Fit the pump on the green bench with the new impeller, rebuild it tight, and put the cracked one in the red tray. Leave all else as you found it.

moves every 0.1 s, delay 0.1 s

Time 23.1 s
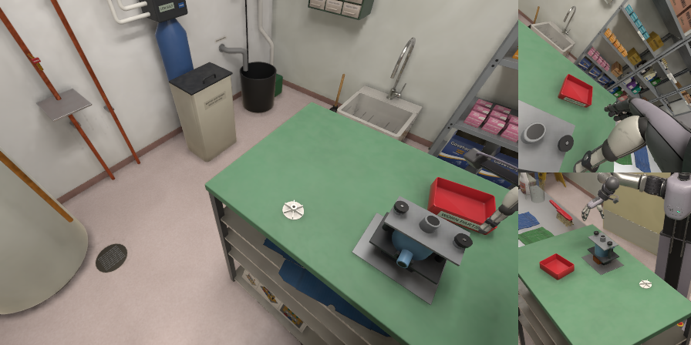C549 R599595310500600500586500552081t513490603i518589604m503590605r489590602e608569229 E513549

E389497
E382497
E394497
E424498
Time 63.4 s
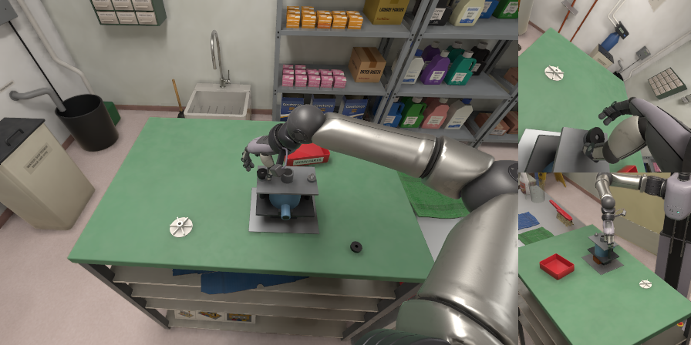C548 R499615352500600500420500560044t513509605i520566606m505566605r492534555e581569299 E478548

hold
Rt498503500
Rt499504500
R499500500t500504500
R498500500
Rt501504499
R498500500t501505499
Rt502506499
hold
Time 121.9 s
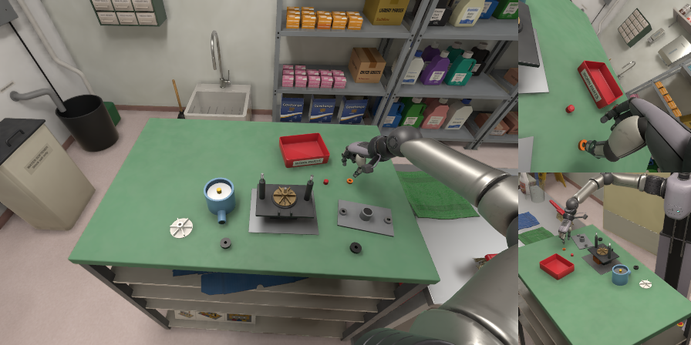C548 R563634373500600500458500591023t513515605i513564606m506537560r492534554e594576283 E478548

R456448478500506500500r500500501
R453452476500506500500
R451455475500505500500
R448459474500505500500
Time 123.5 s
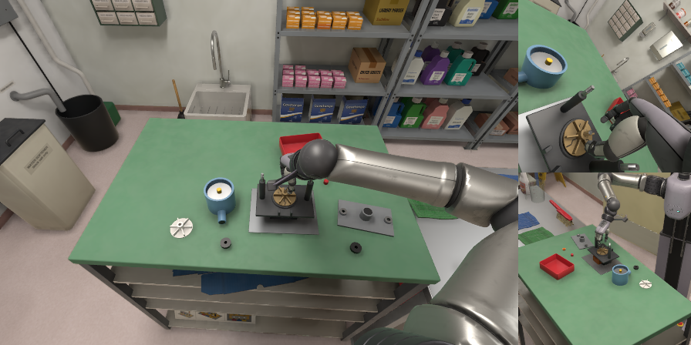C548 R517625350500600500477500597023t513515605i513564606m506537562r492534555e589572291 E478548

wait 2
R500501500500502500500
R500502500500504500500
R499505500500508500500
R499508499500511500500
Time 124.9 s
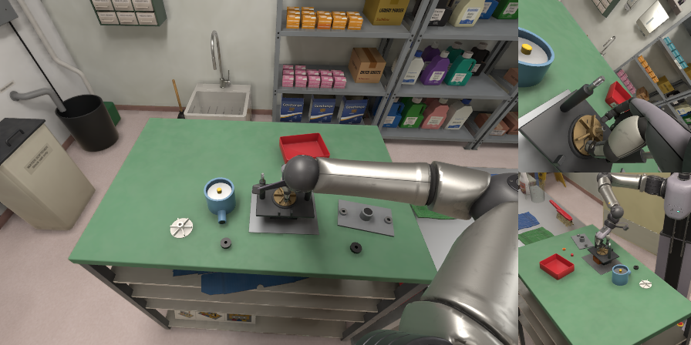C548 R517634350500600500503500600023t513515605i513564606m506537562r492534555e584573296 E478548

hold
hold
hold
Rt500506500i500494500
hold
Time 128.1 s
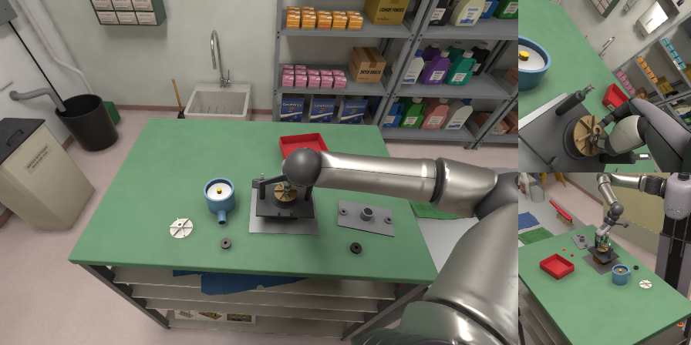C548 R517626349500600500503500600005t513526605i513549606m506538553r492536547e585571294 E478548

R499482498
R499486498e501502499
R500493498e501503499
R500501499
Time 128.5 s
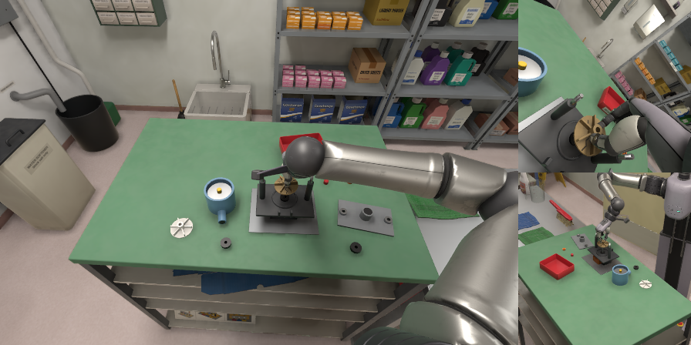C548 R517621350500600500503500600005t513527604i513550606m506538553r492537547e585570295 E478548

Rt501513496i503486495
Rt500508498i501490497
Ri501490497
hold
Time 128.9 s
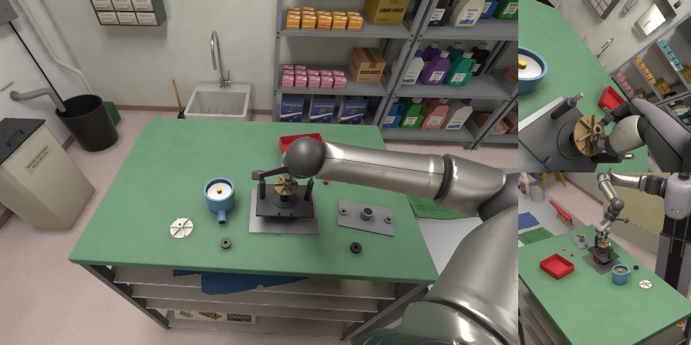C548 R517622350500600500503500600006t513526605i513550606m506538553r492537547e585571294 E478548

R500495502t501508498i502491497
R502488506501499499500t501507498i501492497m500499501r500499501
R507482516501497499500
R515482531502496500500i501493498m500499502r500499502
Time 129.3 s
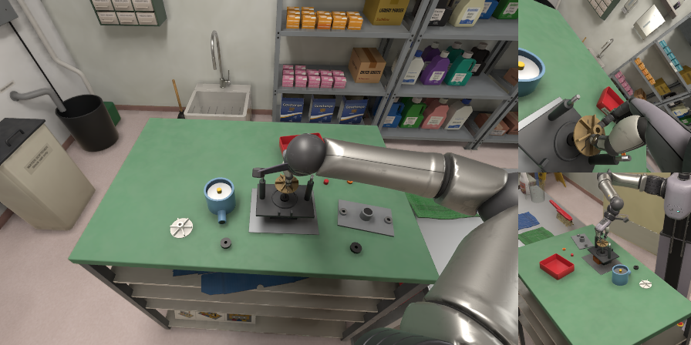C548 R518619352500600501502499600006t513525605i513550606m506537554r492536547e586570294 E478548

R522487545502494500500t500507498i501494498
R526495554502494500500
R527502557502493500500t500506499m500500501r500500501
R527507557503493500500t501507499i501492498
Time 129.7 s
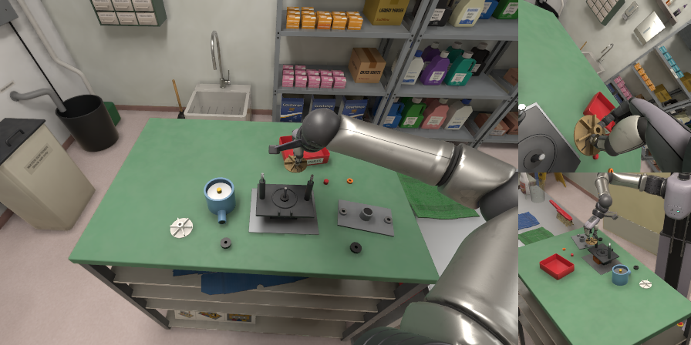C548 R526617368500600502495498600006t512525604i513550606m506537555r492535549e585570295 E478548

R527511557503493500500t501508498
R528515556503493500500t501509497i501490497m500500499r500500499
R527519556503493500500t501510497i502489496
R527522555503493500500t501510497i502488496m500501498r500501498
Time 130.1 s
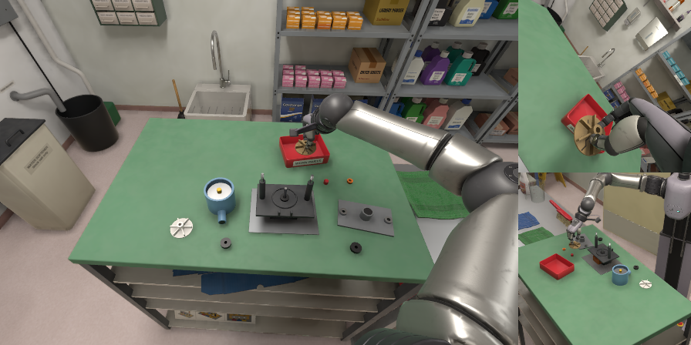C548 R535622388499600504487496599005t513526604i513550606m506537555r492535549e580570300 E478548

R525527552503493500500t501511497e470515523
R523531547503494501500e466522525
R518533537503495501500e467528520
R511530524503496500500e473523516
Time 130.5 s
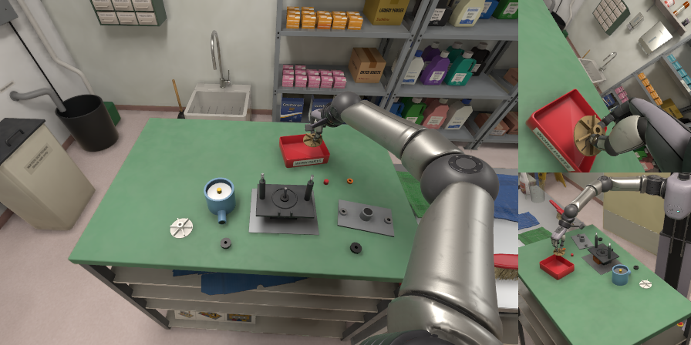C548 R544631405498600507479493598006t513526604i513550606m506538553r492536547e569576308 E478548

R505522512502497500500e482518510
R501512504
R500504500t501509498i502490497m500500499
Rt501506499i501493498
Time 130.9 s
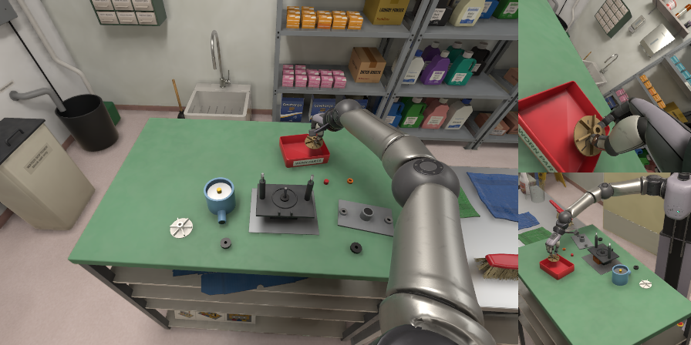C548 R545637408498600508477491597006t513526605i513550606m506538553r492536547e564580310 E478548

Rt501505499i501494498m500499501r500499501
Rm499499503r500499502
R499500498i501495498
R499505498t500506498m500500502r500499502
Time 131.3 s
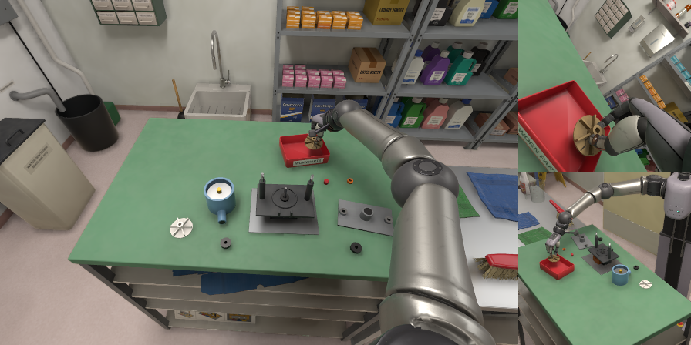C548 R545637408498600508477491597006t513525605i513550606m505537555r492535549e564580310 E478548

R499512498
R499520498
R499523498
R500522498
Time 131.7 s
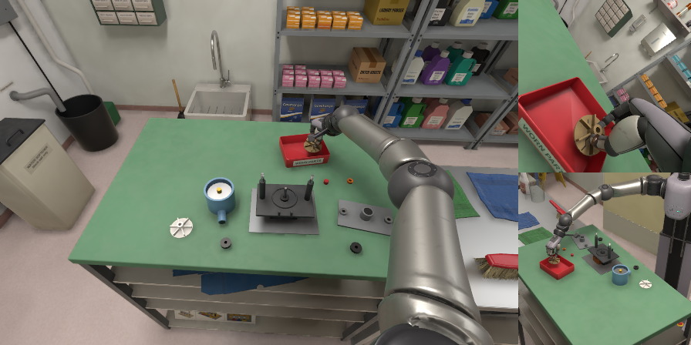C548 R545643408498600508477491597006t513525604i513550606m506537556r492534550e563583310 E478548

R499518498
R500512498
R499507499
hold
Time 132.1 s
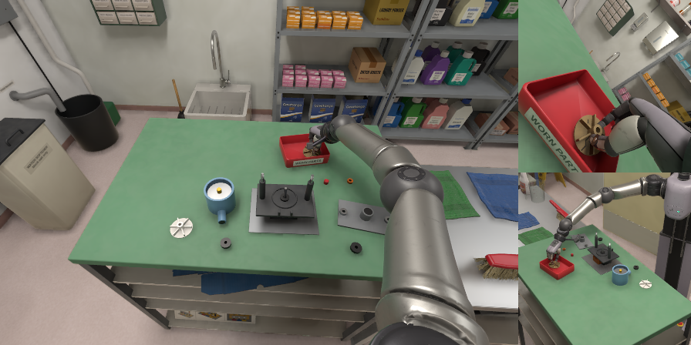C548 R545649408498600508477491597006t513525604i513550606m506537556r492534550e561586311 E478548

hold
hold
Rt501504499i501495499m500500501
Rt500501500i500498500m500500501
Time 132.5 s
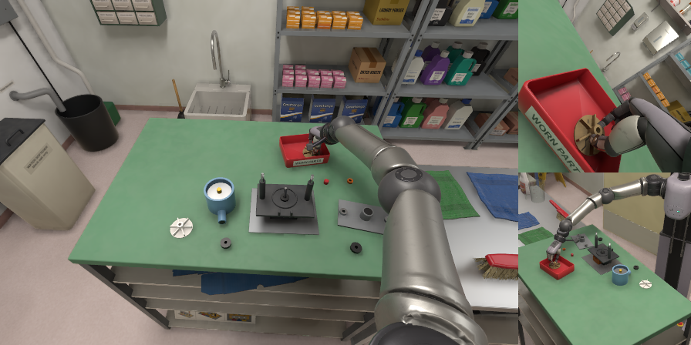C548 R545649408498600508477491597006t513525604i514550606m506537556r492534550e561586311 E478548

Rt500499500i500501500m500500499
Rt500498500i500502500m500500499
Rt500497500i500503500
Rt500496500i499504500
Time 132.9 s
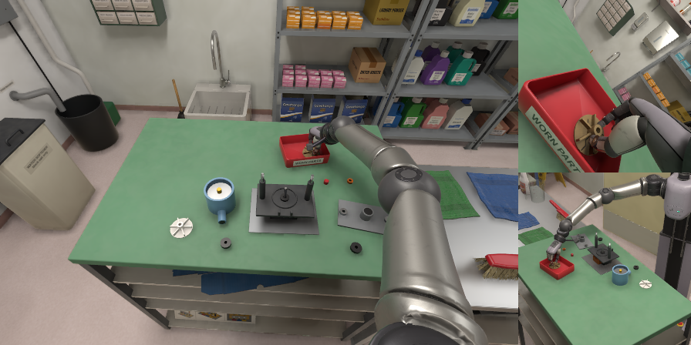C548 R545649408498600508477491597009t513523604i514553606m506537556r492534550e561586311 E478548

Rt500490500i499511499m500499503r500500502
Rt500493500m500500504r500499504
Rm500500504r500499504
Rm499500504r500500503
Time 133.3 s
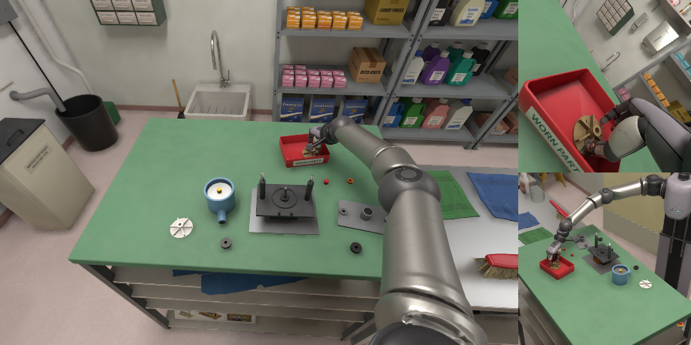C548 R545649408498600508477491597022t512515604i513563605m506537559r492534554e561586311 E478548

R500498498
R500490498r500500501
R500481498
R499471499
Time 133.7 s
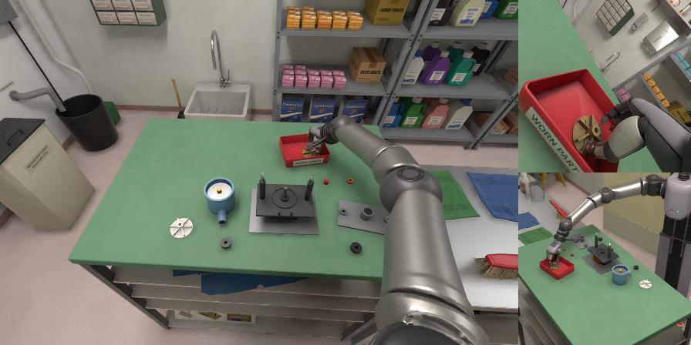C548 R545647408498600508477491597023t512515604i513564605m505536562r492534555e562584311 E478548

R497466497
R488461491500501500500
R477460482499502500500e520474491
R463463472499503500500e521475489
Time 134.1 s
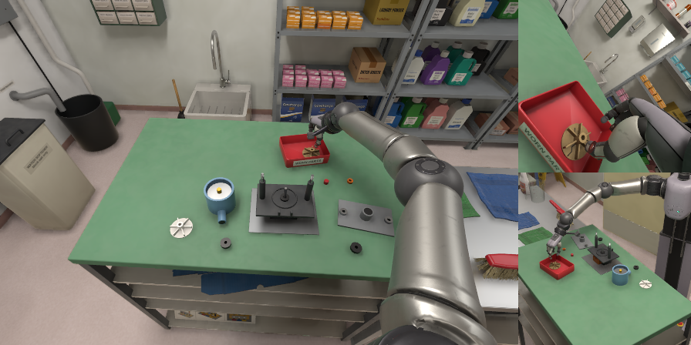C548 R542635405498600508477491597023t512515604i513564605m505536562r492534555e567577309 E478548

R454468465499504499500e518480489
R447475460499504499500
R444480459499504500500
R442485458498504500500
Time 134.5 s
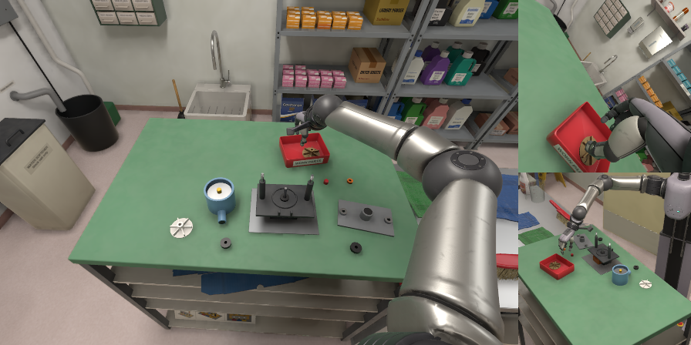C548 R526626393499600507482493598023t512515604i513564605m505536562r492534555e572570306 E478548

R442488457498504500500
R442490457498504500500e489493506
R442492457499504500500
R442495457499504500500
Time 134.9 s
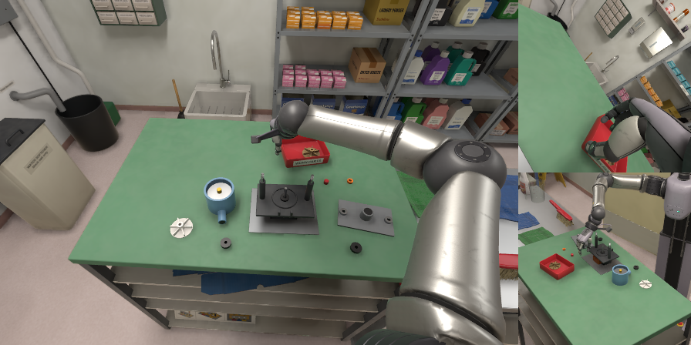C548 R506622379500600506486494599023t512515604i513564605m505536562r492534555e569567307 E478548

R441497457499504500500
R441499457498504500500
R441501457498504500500e463494514
R442503457498504500500e460496513
